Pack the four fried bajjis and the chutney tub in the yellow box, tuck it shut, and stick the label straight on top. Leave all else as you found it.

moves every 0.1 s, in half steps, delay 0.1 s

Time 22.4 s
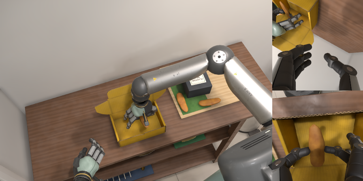C559 R493786384500600500406500467030t500474629i523578645m500522631r477578645e561686389 L441752337496550586415544470031t500525645i523477646m500477646r477477646e447708199

R502552498
R502538500
R504526500
R504514500
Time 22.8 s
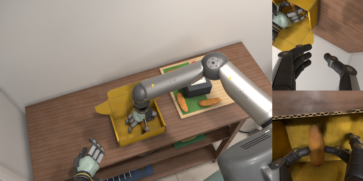C559 R492799384500600500406500467030t500474629i523578645m500522631r477578645e559694389 L441752337496550586415544471031t500525645i523477646m500477646r477477646e447708199

hold
hold
hold
R502498500t500504498m500494498
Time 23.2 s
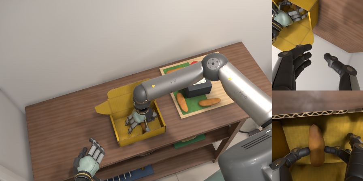C559 R492801384499600500406499467030t500474629i523578645m500522631r477578645e560695390 L441752337496550586415544471031t500525645i523477646m500477646r477477646e447708199

Rt500501499m500498499
R502496500t500499500m500501500
hold
R504496498t500499500m500501500
R504492498t500499500m500501500
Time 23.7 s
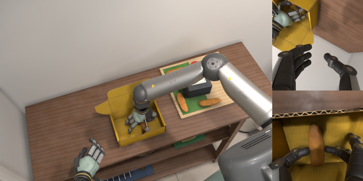C559 R492800384500600500406500467032t500473629i523578645m500523631r477578645e560695390 L441752337496550586415544471031t500525645i523477646m500477646r477477646e447708199

R502476500t500497500m500503500e498482496
R502456500t500494500i500510495m500507499r500510495e504466498
R504424500t500492503i500514492m500509501r500514492
R510400501t500494502i500514492r500514492
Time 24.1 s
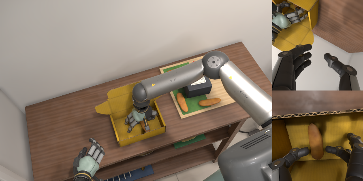C559 R492796384500600500406500466038t500471629i523580644m500526631r477580644e560691389 L441752337496550586415544471031t500525645i523477646m500477646r477477646e447708199

R543404508t500497501i500513491m500504501r500513492
R584424519i500510493r500510493
R615456530500502500500i500508494r500508493e602464545
R630486535i500506496e614480544
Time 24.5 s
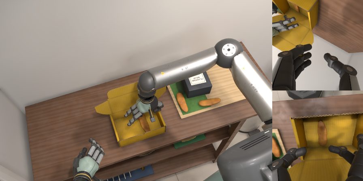C559 R501776386500600500406500467049t500466630i523597634m500533632r477598633e572679394 L440752337496550586415544471031t500525645i523477646m500477646r477477646e447709199

R634500538498502500500e624494541
R626502543498502502500e629502533
R607504553497502508500r500507494e624508521
R588508562495504510500i500502498
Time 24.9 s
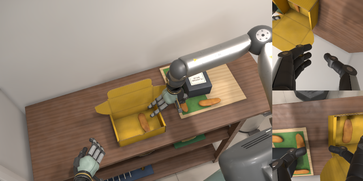C559 R529775394498600500405498468049t500466630i523601630m500533632r477598633e599676403 L441751337496550586415544471031t500525645i523477646m500477646r477477646e447708199

R559508557495504510500r500504496
R536508541497502510500
R516504523
hold
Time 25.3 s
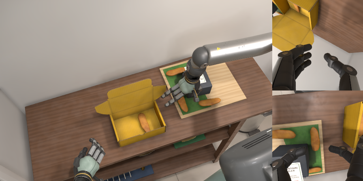C559 R542777406490599496405489470049t500466630i523601631m500533632r477602629e620680404 L441752337496550586415544471031t500525645i523477646m500477646r477477646e447708199

hold
hold
R500522500500496500500
R496548502500494500500
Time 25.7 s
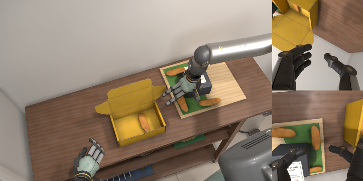C559 R543777407489599497405489470049t500466630i523601631m500533632r477602629e621680404 L441752337496550586415544471031t500525645i523477646m500477646r477477646e447708199

R498572502500496500500e475532508
R500586500
R502574498
R502554498
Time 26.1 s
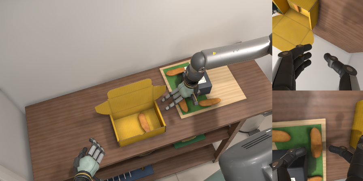C559 R542791407490599496406489468049t500466630i523601631m500533632r477602629e617687406 L441752337496550586415544470031t500525645i523477646m500477646r477477646e447708199

R502538500
R504528500
R504514500
R502506498
